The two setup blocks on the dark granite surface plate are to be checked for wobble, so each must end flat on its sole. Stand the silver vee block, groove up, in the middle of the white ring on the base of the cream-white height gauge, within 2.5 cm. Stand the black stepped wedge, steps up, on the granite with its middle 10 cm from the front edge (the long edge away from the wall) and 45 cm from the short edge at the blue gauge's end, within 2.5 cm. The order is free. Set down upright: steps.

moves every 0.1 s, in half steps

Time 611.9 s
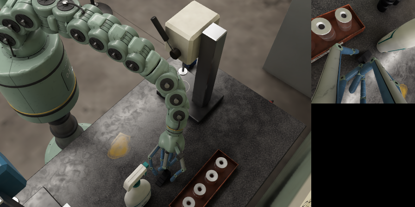C558 R506787350484587453423519561052t500468692i463512616m519526691r481526691l530510649e487683407

Rt500523493m489486495r511486495
Rt500526490m489486495r511486495
Rt500525488m490486494r510486494
Rt500524487m490486493r510486493
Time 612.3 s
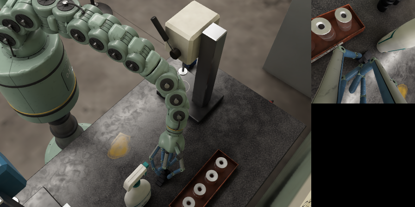C558 R506787350484587453423519561026t500484688i463512616m512517689r488517689l530510649e487683407

Rt500524487
hold
hold
hold
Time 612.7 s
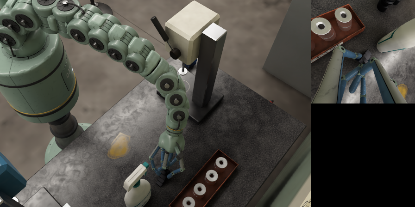C558 R506787350484587453423519561025t500484687i463512616m512516689r488517689l530510649e487683407

R498486506
R494470513
R484456520502500501500
R463448526504502501500
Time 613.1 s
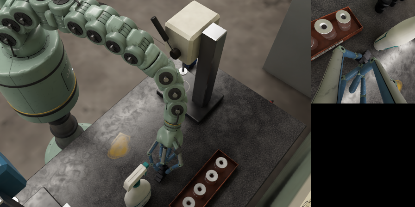C558 R504781353485587453423519561025t500485687i463512616m512516689r488517689l530510649e486676408

R434458530506504502500
R415470533508504502500
R401480531508506502500
R398488528508508502500
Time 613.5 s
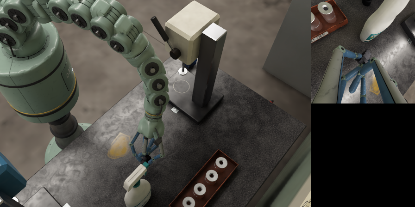C558 R486776360485589457424518563025t500485687i463512616m512516689r488517689l530510649e478660406

R392492526505508504500
R397494523503508503500
R394498520503508505500
R398500520501508502500
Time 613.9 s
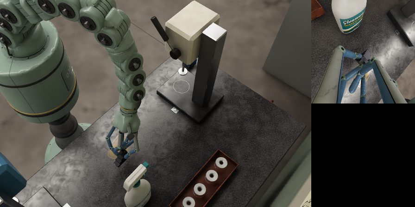C558 R464775365482589458427517566025t500485687i463512616m512516689r488517689l530510649e471653406

R399502518499510504500
R406500515497510503500e482508524
R421502514498508501500
R432502511499506504500
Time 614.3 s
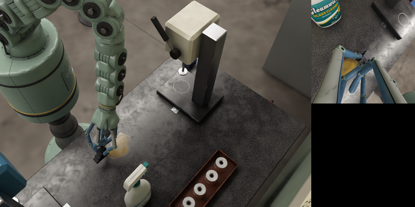C558 R445775368480588457431518570025t500485687i463512616m512516689r488517689l530510649e467655415

R439502509497506503500
R440504511497506503500
R443510508497506503500
R446520507
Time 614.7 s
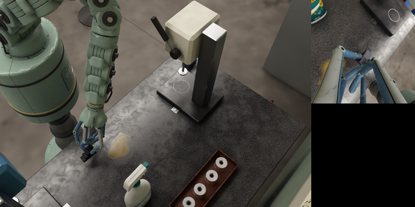C558 R433777370478587456433519572025t500485687i463512616m512516689r488517689l530510649e464663430

R456524501499504502500e479552535
R475524499e490534505
R490518497e498518493
Re500508494
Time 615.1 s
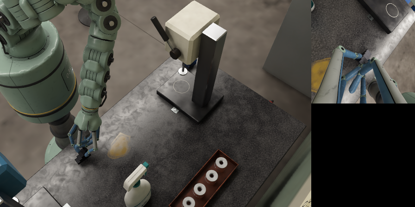C558 R428782370477587456434519573025t500485687i463512616m512516689r488517689l530510649e461673435

Re501500498
R500498500e501500498
Re500500500
Re500500500
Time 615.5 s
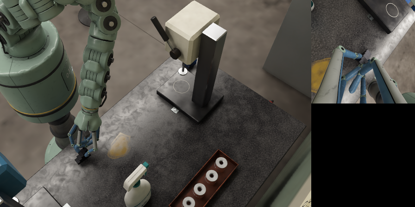C558 R428782370477587456434519573025t500485687i463512616m512516689r488517689l530510649e461673435

Re500502500
R499504498498500499500e501508496
R496512493e499514489
R494516492e498516485
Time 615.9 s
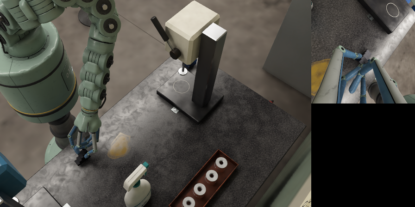C558 R428784369477586455434519573025t500485687i463512616m512516689r488517689l530510649e461674433

R495516494
R497514497
R499510498
R501506498
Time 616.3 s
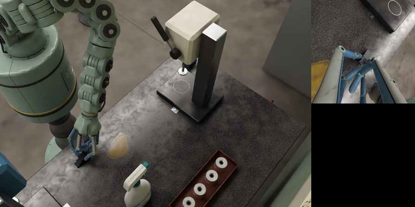C558 R427787368477586456434519573025t500485687i463512616m512516689r488517689l530510649e460677431

R500502500
R500502500
hold
hold
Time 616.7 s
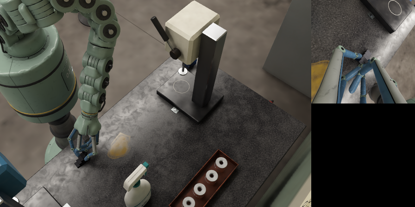C558 R427787368477586456434519573025t500484687i463512616m512516689r488516689l530510649e460677431

Rt500490500m506508500r494508500
Rt500489499m505507498r495507498
Rt500490499m504506498r496506498
R500502500t500487500m506508500r494508500
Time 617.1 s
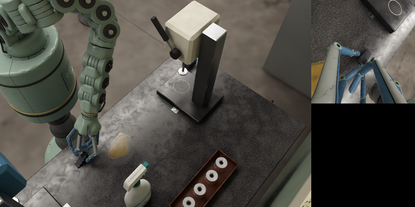C558 R427787368477586456434519573041t500474686i463512616m516522687r484522687l530510649e460677431

Rt500490504m503504503r497504503
Rm501502503r499502503
Rt500497504m500499503r501499503
hold
hold
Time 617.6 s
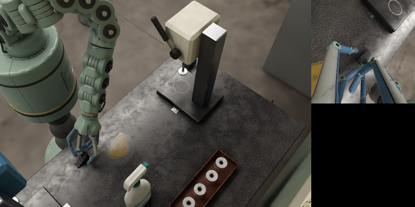C558 R427788368477586455434520573054t500464690i463512616m519526690r481526690l530510649e460677431

Rt500500501m500500501r500500501
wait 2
R504482514499502498500e510484516
R512464529e514470536
R527456548497502495500e516458559
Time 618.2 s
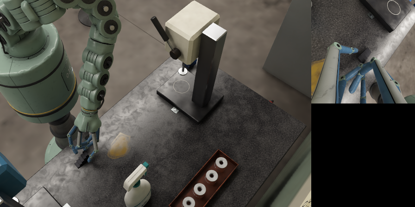C558 R428784371478587455435521573054t500464691i463512616m519526692r481526692l530510649e461675436

R543458559495502490500
R557464567493502488500
R568470573494504484500
R576478573494504479500
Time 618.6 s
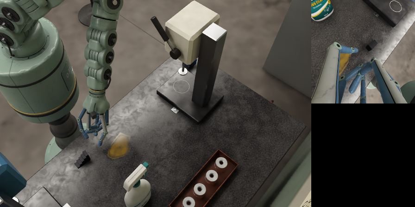C558 R441776384487586451439531572054t500464691i463512616m519526692r481526692l530510649e462667454

R578486574494504477500
R578490575496502478500
R576492573499502477500
R574492572502500473500
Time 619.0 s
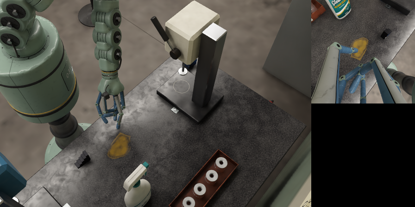C558 R459773400501586449447544572054t500464691i463512616m519526692r481526692l530510649e459662471

R571490576504498472500
R569488577506498473500
R566490578508498473500
R563490582510496474500
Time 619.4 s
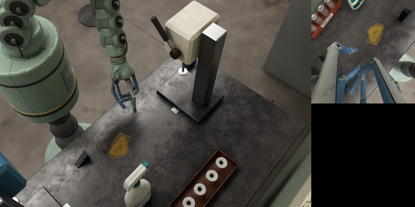C558 R473771415517586451454550573054t500464691i463512616m519526692r481526692l530510649e452661484

R560490585512494472500
R560490587514492473500
R558492586516490474500
R556494586520490475500e461510534
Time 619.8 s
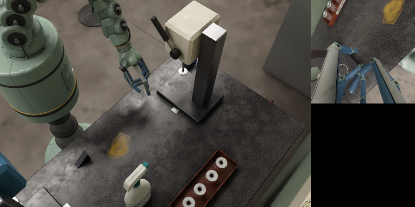C558 R489769436538584462462552577054t500464691i463512616m519526692r481526692l530510649e443661495

R554496585523490473500
R556498584525488474500e485512514
R555500581526486476500e511506503
R555500573528486477500e519512491
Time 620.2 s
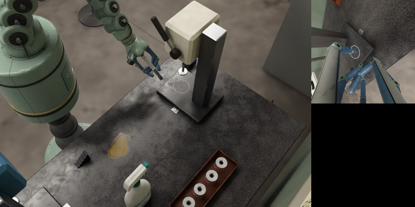C558 R502768456555581480464544582054t500464691i463512616m519526692r481526692l530510649e440663498

R553504568529484480500
R550506563530484482500e537518474
R550510557532486483500e552520459
R550516550536484486500
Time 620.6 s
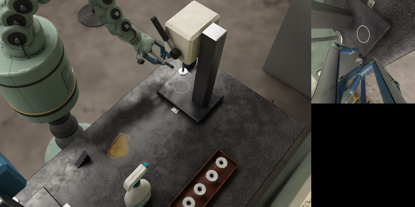C558 R514769471567575503461531587054t500464691i462512616m519526692r481526692l530510649e446666494

R551516547535484488500
R550514542536484490500
R549518540535484494500
R545520532532484497500
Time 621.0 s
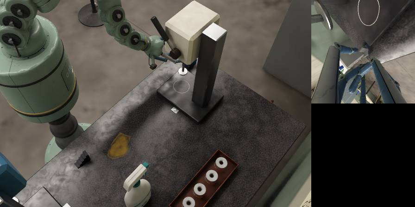C558 R525772483570566527454513588054t500464691i462512616m519526692r481526692l530510649e458672479

R539518522528486498500e559524401
R534516512519490499500e556520412
R528516504513494500500e541518433
R517508499506496500500
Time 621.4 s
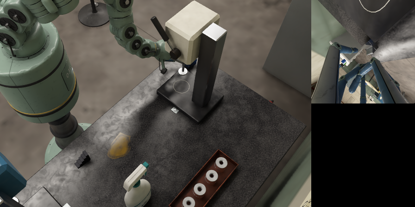C558 R533775487569560541448501586054t500464691i462512616m519526692r481526692l530510649e469677463

hold
hold
hold
R500502500t500490500
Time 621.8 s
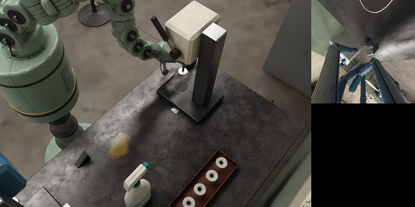C558 R533775487568560542447500585054t500464691i462512616m519526692r481526692l530510649e470677461

hold
hold
hold
hold
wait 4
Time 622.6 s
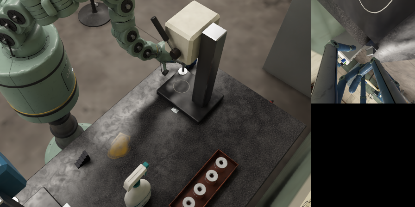C558 R533776487568560542447500585061t500454691i462512616m519526692r481526692l530510649e470677461

R503518505500498500500
R505538510500496500500
R508542509500496500500
R508538507
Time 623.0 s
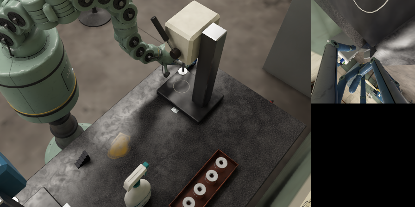C558 R534782489567560543446500584061t500454691i462512616m519526692r481526692l530510649e472683457

R508532507
R509526505
R506518502
R503512503
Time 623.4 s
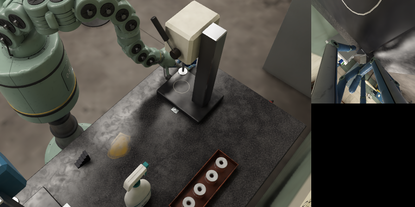C558 R536787490567560543446500584061t500454691i462512616m519526692r481526692l530510649e474689453

hold
R502502501
hold
hold
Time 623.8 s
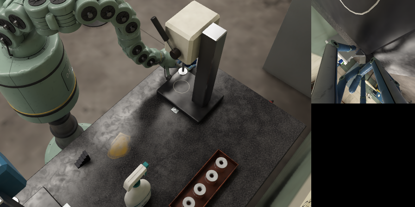C558 R536789490567560544445500584061t500454691i462512616m519526692r481526692l530510649e474690452

Rt500514500m494491500r506492500
Rt500508503m490486495r511485495
Rt500523495m489486495r511486495
Rt500526492m490486494r510486494
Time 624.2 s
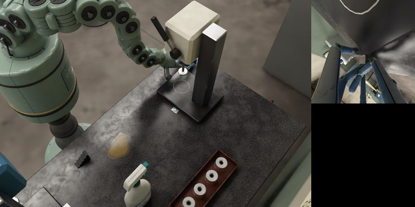C558 R536789490567560544445500584039t500463693i462512616m511515689r488517690l530510649e474690452

Rm490486493r510486493
hold
hold
Rt500525493m491487494r510487494
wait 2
R499484498
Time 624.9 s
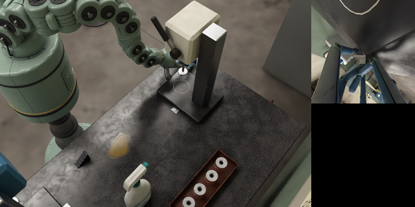C558 R536788490567560544445500584037t500464692i462512616m511515688r488517689l530510649e474690452

R495468496
R483452493501500496500
R467448484504500495500
R446456463504502495500
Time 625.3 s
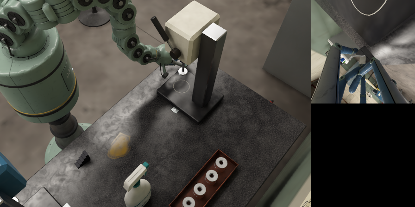C558 R532780488568559544445500584037t500464692i462512616m511515688r488516689l530510649e471682457

R431468450506502495500
R429476437506502495500
R436480427506504500500
R449480418506506502500
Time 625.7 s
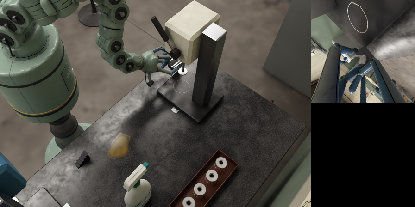C558 R516774472570556544448497585037t500464692i462512616m511515688r488516689l530510649e465681456

R462482411502508501500
R470488405498508501500
R476496405495506503500e496492424
R488504421495506503500e505488420
